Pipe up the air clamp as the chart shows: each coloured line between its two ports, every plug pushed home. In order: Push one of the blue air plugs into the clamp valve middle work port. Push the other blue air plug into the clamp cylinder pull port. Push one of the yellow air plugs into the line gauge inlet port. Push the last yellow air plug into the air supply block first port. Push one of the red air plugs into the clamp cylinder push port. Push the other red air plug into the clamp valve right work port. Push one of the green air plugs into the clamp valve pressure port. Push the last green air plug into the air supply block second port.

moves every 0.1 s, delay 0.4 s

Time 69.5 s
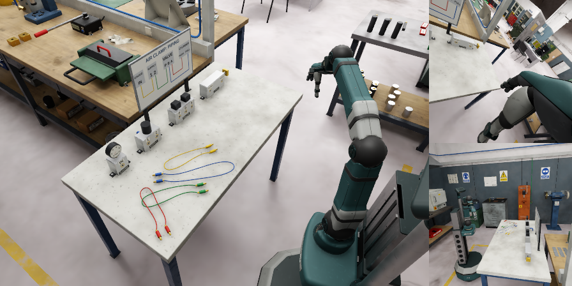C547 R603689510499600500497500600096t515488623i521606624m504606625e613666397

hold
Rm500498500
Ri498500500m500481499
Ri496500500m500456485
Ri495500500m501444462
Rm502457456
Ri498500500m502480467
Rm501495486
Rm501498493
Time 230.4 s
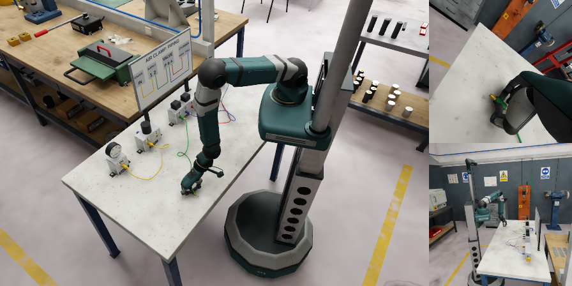C547 R474778438501600506413504450001t518534605i519557607m507543572e498636453

R500500500499502499500
R500500501491514496500m500500497
R500500501482528493500
R501500502477534494500m500500497
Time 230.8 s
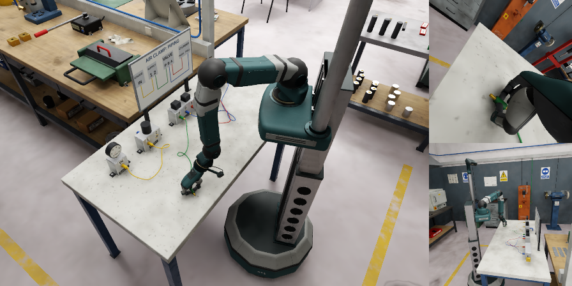C547 R474778438501600506413504450000t518535605i519557608m507544568e498636453

R501499502475534496500
R501500501475531498500
R501502501476526500500i504481486m500501499
R501502501484516501500
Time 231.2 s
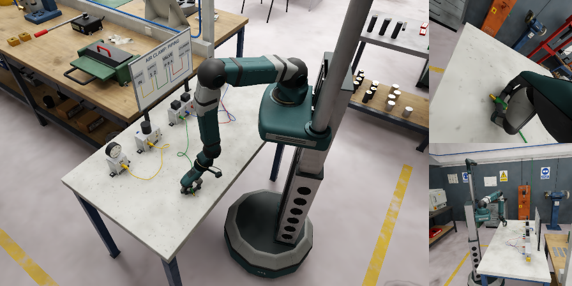C547 R475778437507599488403503475000t518535606i519557608m507544565e497638455

R501501501493506501500
hold
hold
hold
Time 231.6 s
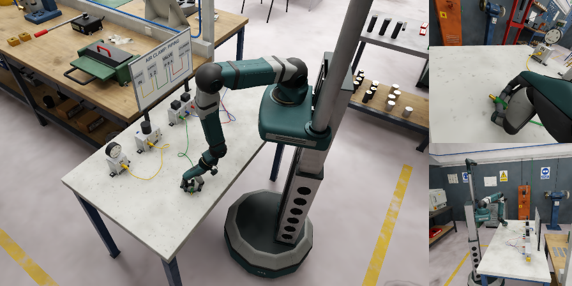C547 R475777437497589454401504515000t517535605i519557608m507544563e496644455

hold
R499487502500501500500
R498472505499503498500
R495459515495513492500
R492454527490524486500
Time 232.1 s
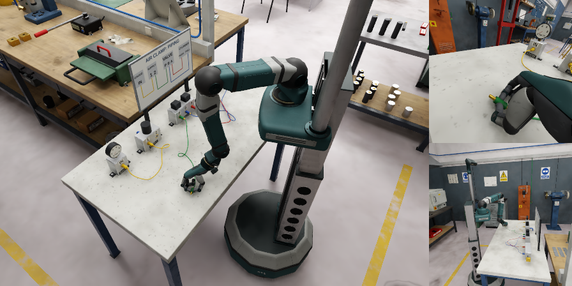C547 R475777437495587451402504517001t517535605i519557608m507545563e495644455

R488462540487533483500
R485475548485539481500
R483487552485542481500
R483495552486543482500
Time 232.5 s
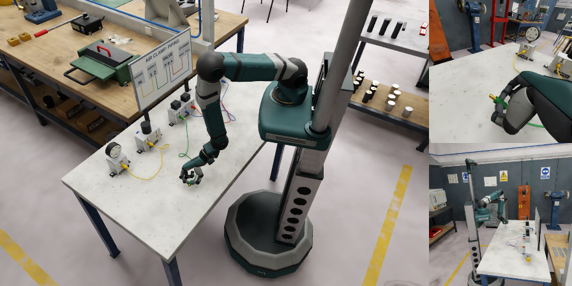C547 R473762443494584446408516535001t517535605i519557608m507545563e498627462

R483502552486544482500
R482508552487545483500
R479514553488545484500
R478518553490544484500
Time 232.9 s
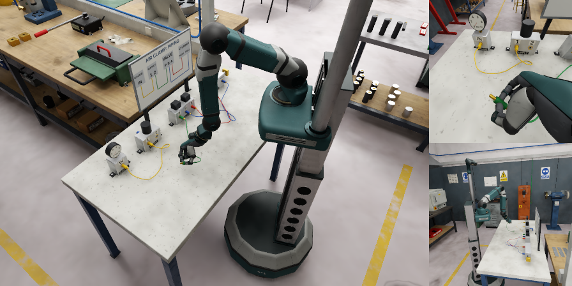C547 R466754462479574436450548572001t517535605i519557608m507545563e500615477

R475521551492540486500
R473521546494535489500
R476519536496523493500
R481515524499512497500
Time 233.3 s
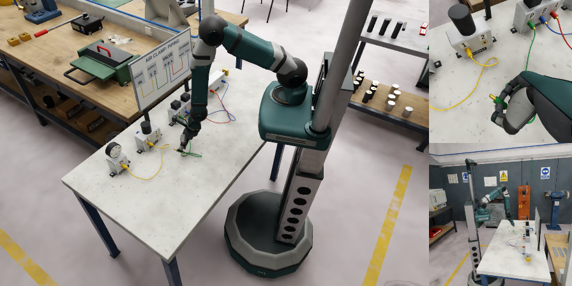C547 R456759483456571444514566573001t517535605i519557608m507545563e498618489

R489508512
R496502505500501500500
hold
hold
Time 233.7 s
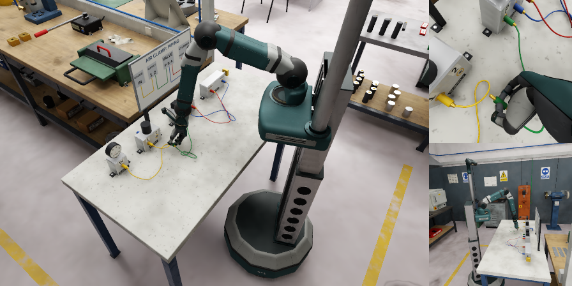C547 R446767498446573458546567558001t517535605i519557608m507545563e494627497

hold
R488501508
R476503516
R473503518501500500500
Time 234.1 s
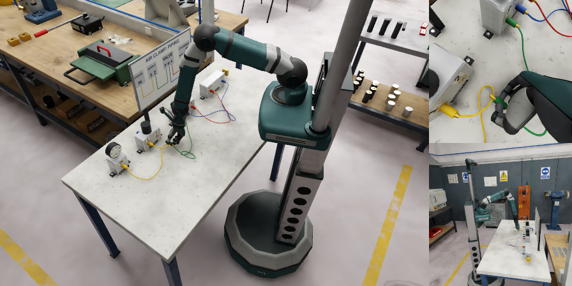C547 R445768499446573459546567558001t517535605i519557608m507545563e493628498

R477501515
R485500511
R491500507t503518490
R493499506500501500500
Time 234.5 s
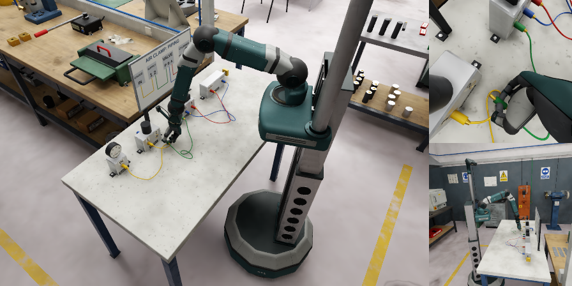C547 R437769504446573459546567558001t517535605i519557608m507545563e492632501

R493498506500502499500
R495499504
hold
hold
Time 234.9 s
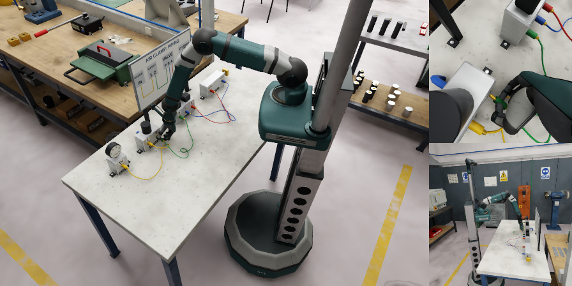C547 R432769508446574459547567558001t518535606i519557608m507545563e492634503

R497498503499503497500
R495497505499506495500
R494498506499507495500
R494499506499506495500
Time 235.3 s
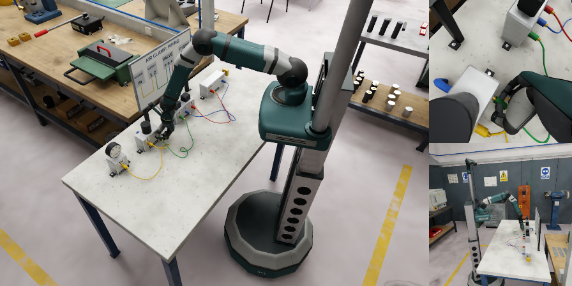C547 R431769508446574460548566558001t517535606i519557608m507545563e492635503

R493499506499505496500
R492499506499504497500
Rt507518489
R493499505500501499500
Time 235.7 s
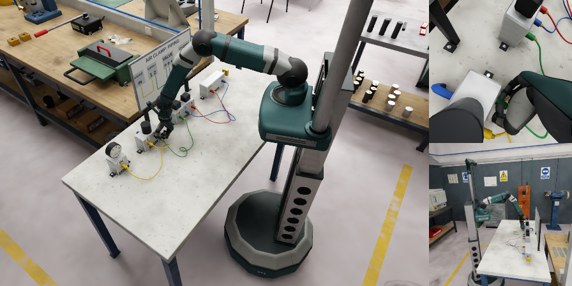C547 R430768510449577463557563552001t515535606i519557608m507545563e491637503

R494499505500501500500
hold
hold
R499499501500500500500t507514493i503485490
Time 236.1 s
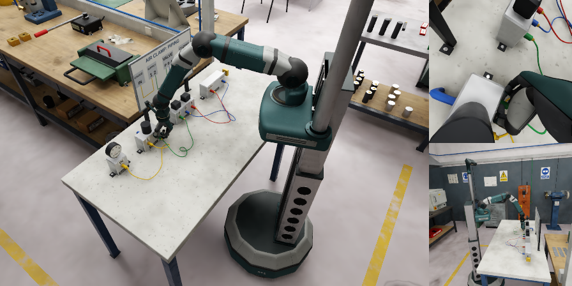C547 R429768510450579464561562549000t514535606i519557608m507545563e491638504

R502499499t502505498i501494497
R503499499t500499500i500501500
R504497500t499496501i500503500
R509489500t499495501i499505500
R516479501t499489501i498513499m500499505
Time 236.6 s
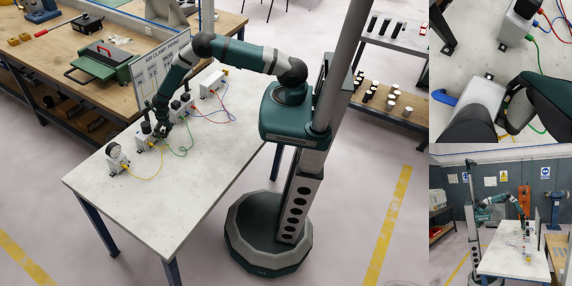C547 R429768511450579464561562549001t515535606i519557608m507545563e491638504

R524469498t502492501i498512499m500498507
R531462495t503495500i499507499m500499509
R534460490t503499499i500501500
R534463486500499499500m500501504
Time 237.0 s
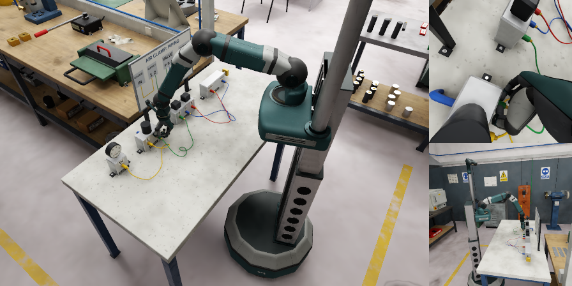C547 R432765511450578464561562549007t514531607i518561608m507545563e493632504

R529470485500498499500
R521478487500497499500m500500502
R511488492
R504497497
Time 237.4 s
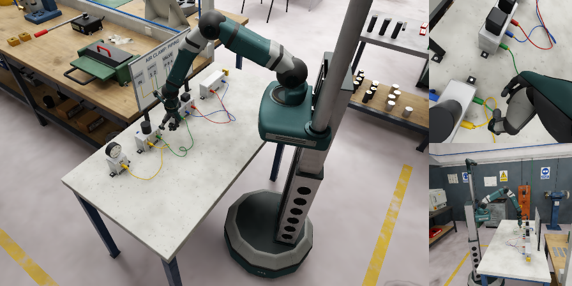C547 R445749508449578464561562549018t516524607i517570608m507543572e502613501

hold
R500500500
hold
hold
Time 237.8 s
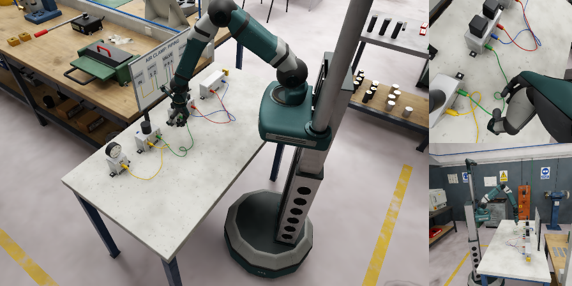C547 R452741503451578463560562551017t517524606i517570608m507543574e506606499

hold
hold
hold
hold
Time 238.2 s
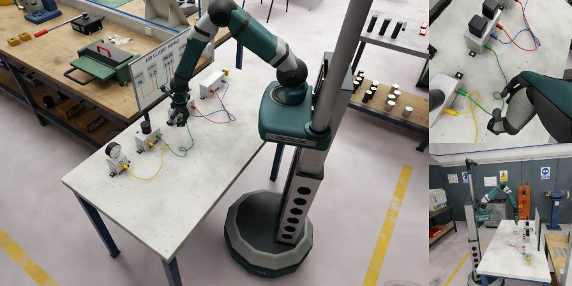C547 R452742503451579462560562551017t517524606i517570608m507543574e506606499

hold
hold
hold
hold
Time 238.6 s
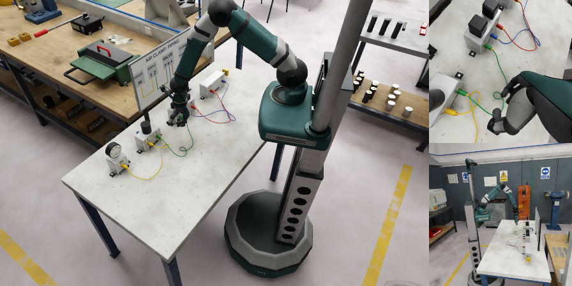C547 R452742503451579462560562551017t517524606i517570608m507543574e506606499

hold
hold
hold
hold
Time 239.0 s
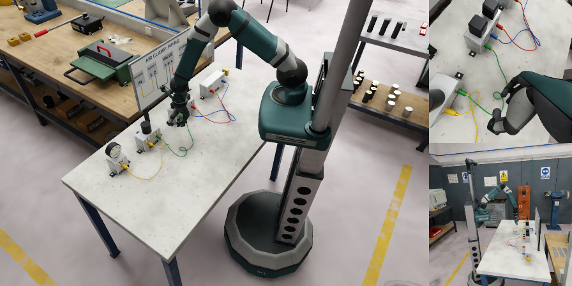C547 R452742503451579462560562551017t517524606i517570608m507543574e506606499

done
